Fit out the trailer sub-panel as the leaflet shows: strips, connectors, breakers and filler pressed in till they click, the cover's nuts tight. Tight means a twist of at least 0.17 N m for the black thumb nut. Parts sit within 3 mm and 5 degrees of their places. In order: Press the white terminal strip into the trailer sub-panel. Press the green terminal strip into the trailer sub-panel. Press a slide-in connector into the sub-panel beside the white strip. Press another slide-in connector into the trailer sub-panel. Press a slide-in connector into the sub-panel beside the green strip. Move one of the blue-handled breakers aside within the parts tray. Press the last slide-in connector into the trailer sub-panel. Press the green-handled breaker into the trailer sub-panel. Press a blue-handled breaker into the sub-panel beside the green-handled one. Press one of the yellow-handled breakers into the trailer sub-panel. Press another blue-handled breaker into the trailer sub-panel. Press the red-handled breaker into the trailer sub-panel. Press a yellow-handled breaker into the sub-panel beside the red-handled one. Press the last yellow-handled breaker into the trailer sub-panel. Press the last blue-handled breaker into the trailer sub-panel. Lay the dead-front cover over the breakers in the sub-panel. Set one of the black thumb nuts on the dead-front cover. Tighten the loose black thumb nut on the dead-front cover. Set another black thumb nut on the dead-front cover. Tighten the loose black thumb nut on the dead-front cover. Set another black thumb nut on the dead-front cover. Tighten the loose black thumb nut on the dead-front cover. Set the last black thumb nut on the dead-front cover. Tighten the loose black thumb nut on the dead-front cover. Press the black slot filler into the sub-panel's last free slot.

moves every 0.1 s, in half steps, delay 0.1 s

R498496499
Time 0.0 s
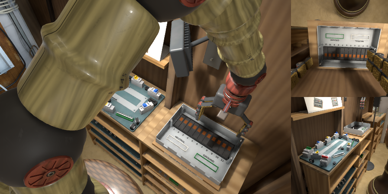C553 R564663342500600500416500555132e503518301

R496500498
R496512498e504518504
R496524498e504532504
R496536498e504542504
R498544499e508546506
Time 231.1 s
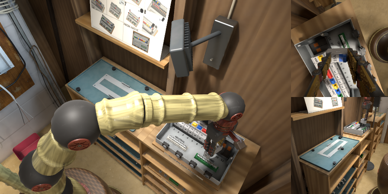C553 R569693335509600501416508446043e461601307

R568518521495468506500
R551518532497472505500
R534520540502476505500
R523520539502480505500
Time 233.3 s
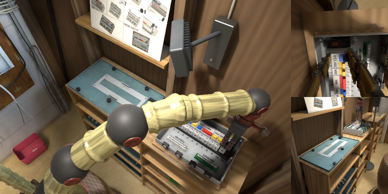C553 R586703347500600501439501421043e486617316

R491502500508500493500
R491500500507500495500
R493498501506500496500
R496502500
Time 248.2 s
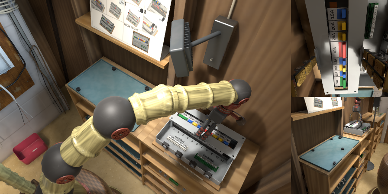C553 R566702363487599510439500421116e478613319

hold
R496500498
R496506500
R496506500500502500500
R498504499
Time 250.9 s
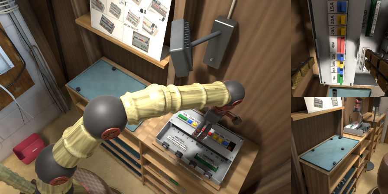C553 R559701365493598516447510416126e469607316

R427494526515476483500
R427496528516476481500
R428498531514476480500
R428498531512476481500
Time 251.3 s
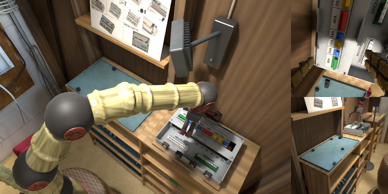C553 R544700372503596527465526410126e451600311

R430498536509476482500
R431498539507476481500
R435500541505476482500
R437500544503476481500
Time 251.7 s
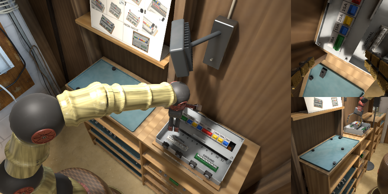C553 R531701379511594532484534407126e440597309

R442504549503476481500
R443508550501474480500
R447512552500474482500
R450516555500474482500
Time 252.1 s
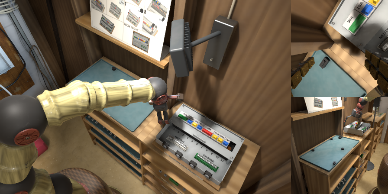C553 R518703392519591536509535407126e430596307

R453520557499474479500
R455520558497474479500
R458520557497472480500
R459520558497472480500
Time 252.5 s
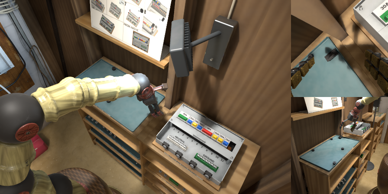C553 R508708405526589538533528410126e429597309

R461518559497472480500
R462512562495472479500
R467506562495472479500
R468500560494472481500
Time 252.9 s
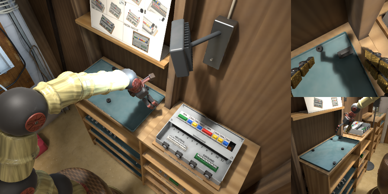C553 R500712418532586539555517418126e429599315

R471496553493476483500
R477492546494480486500
R481490537495482488500
R485490530496486489500
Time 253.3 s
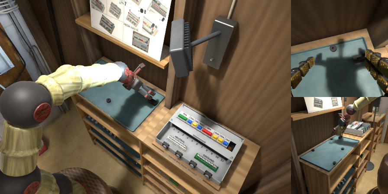C553 R495711428535585540568506427126e429600320

R489492521497490492500
R493492514498492495500
R496494507
R500496500
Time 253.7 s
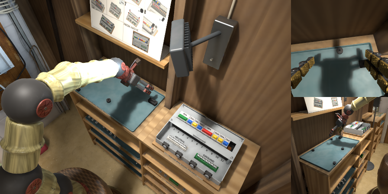C553 R493710433537584540573500432126e429600322

hold
hold
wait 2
R502496496
R503496495
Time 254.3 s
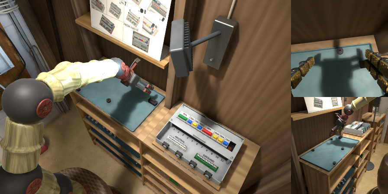C553 R493710433537584540573501432126e429601322

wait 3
R501496498500500500460
R501496498500500500460
R501496498500500500460
hold
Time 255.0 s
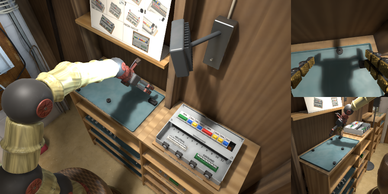C553 R493710433537584540573500432126e429600322

hold
R499498497502500501460
R499498497502500501460
R502496496500500500460
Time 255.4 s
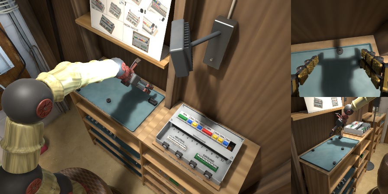C553 R493711433536584540573501432106e429600322

R502496496500500500460
R501496498500500500460
R501496498500500500460
R501496498500500500462
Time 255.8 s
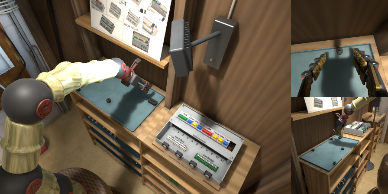C553 R493710433536584540573501432069e429600322

hold
hold
hold
hold
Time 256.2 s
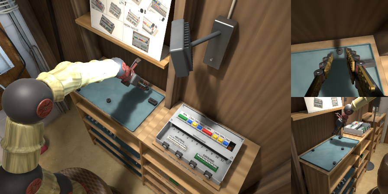C553 R494710433536584540573501432036e429600322

R503502499
R509512505
R514526512
R519534516
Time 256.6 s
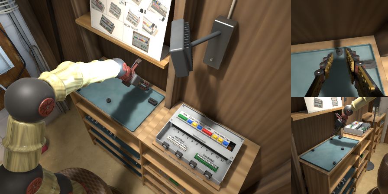C553 R495713435536584540573501432036e430602325

R519536516
R517532515
R512526511
R508518506
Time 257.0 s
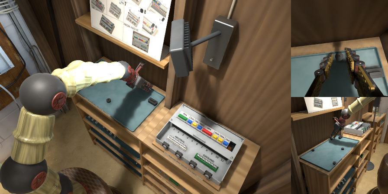C553 R499721438536584540573501432036e433604331

R505506503
R503500499
R501498498
hold
hold
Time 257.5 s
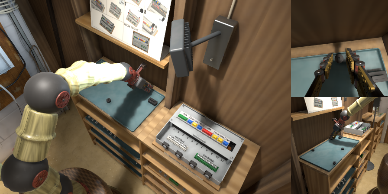C553 R500723439536584540573501432036e435606333

R499498497500500500478
hold
hold
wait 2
R502496496
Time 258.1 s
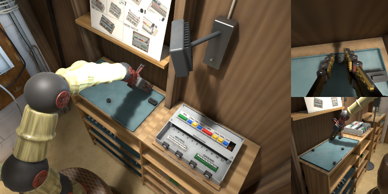C553 R499723439536584540573501432025e435606333

hold
hold
R496490494
R494476486
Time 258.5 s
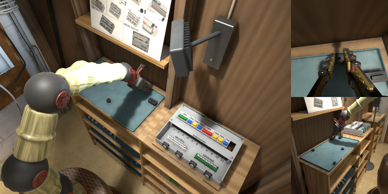C553 R500723439536584540573501432024e435606333

R494464468502504501500
R500458446504510500500
R512458428504516500500
R525458412504522502500
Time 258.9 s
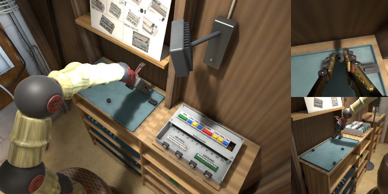C553 R499716431539583540570502429024e430601322

R534460405503524504500
R544462404501526503500
R552464405499526502500
R559464409499524502500
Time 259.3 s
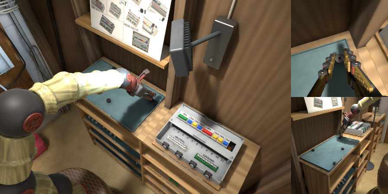C553 R505709413543583536558505419024e426598312

R563464411498524504500
R567466413496524503500
R570468414496524503500
R574472416496524503500
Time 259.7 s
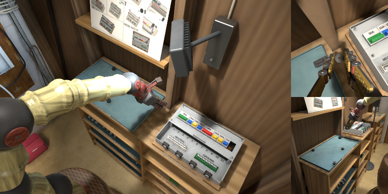C553 R520701392547584527542506409024e424596304

R576474417496524500500
R577478418496524500500
R579480419496524500500
R583484421496524500500
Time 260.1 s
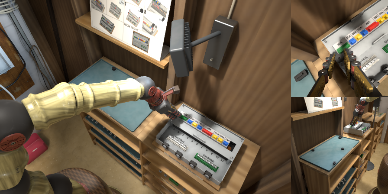C553 R536696375549585518525505403024e427595303

R584488423496524500500
R584490423496524500500
R585492424496524498500
R586494427497524496500
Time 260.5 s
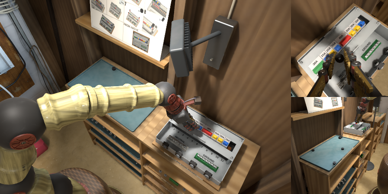C553 R554694358550586507509503400024e435596305

R586498427496524496500
R585500429496524496500
R581502433496522496500
R574504439497520496500
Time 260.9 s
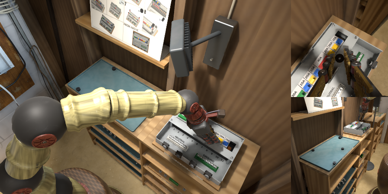C553 R570694345551586498494502400024e444598307

R562504448497518496500
R548506457497514496500
R536508469497510496500
R523512480497506496500
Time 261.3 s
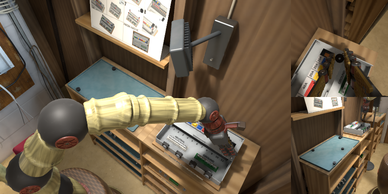C553 R585697332552585489480500402024e456602308

R512510490499504497500
hold
hold
hold
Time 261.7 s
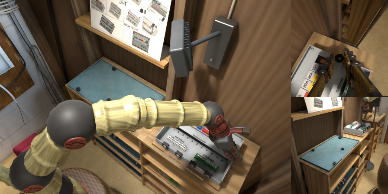C553 R587699330553584488477500403024e457603308

hold
hold
hold
R495496502
hold
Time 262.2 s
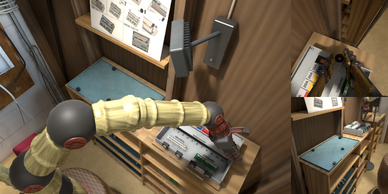C553 R587699330553584488478500403024e457603308

hold
hold
R496500498502500501500
R496502498501500503500
R496504498502500505500
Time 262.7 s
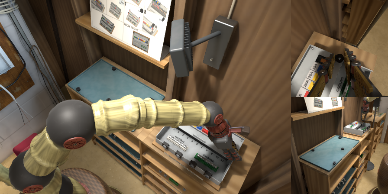C553 R587699331552585488478500403024e457603308

R496502498
R498502499
R497502501500500500500
R497504501
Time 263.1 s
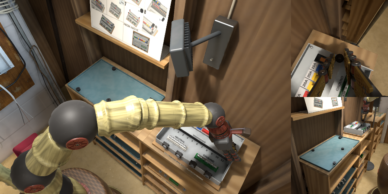C553 R587701330550586489478500403024e458603308

R496506498
R496506498
R496504498
hold
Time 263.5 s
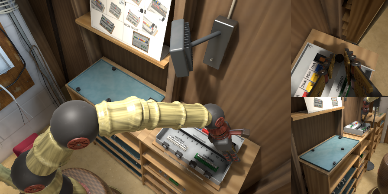C553 R587702331550586489478500403024e459604309

hold
hold
R496498498500500500510
R496498498500500500508
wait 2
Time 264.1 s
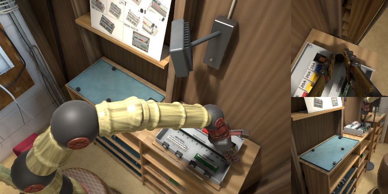C553 R587703331550586489478501403024e459604309

hold
hold
R498496499500500504500
R498496499502500510500
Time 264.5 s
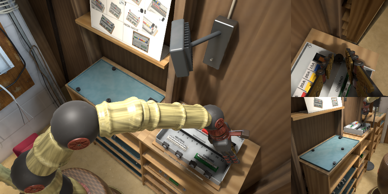C553 R587703330550586489478500403032e459604309

R500498500504500515500
R500498500504500522500
R501500498506500528500
R501502498509500531500
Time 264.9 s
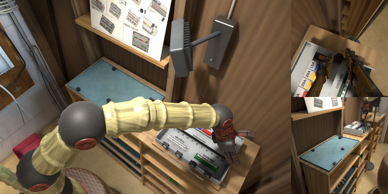C553 R587704330537592491477500403032e467606309

R501502498508500533500
R500500500506500532500
R498500499506500528500
R498500499506498523500
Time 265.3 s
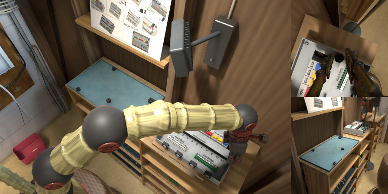C553 R588705330517599496477500403032e476611309

R498498499506498519500
R498498499504500515500
R498496499502500510500
hold
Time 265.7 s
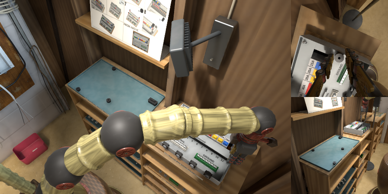C553 R588705330501600500478501402032e486617309

hold
hold
hold
R498498499500504500486
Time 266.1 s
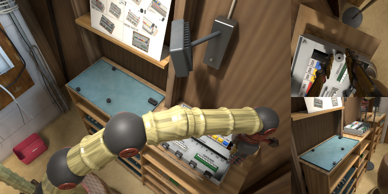C553 R588705330500600501478501402032e486617309

R496498498500512500500
R496496498500526500500
R496496500500542500500
R497496501500572500500
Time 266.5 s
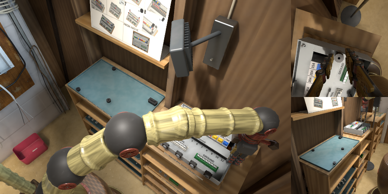C553 R588705330500600501464501407032e486617309

R498496499500596500500
R499496497500608500500
R497496496500610500500
R497496496500610500494
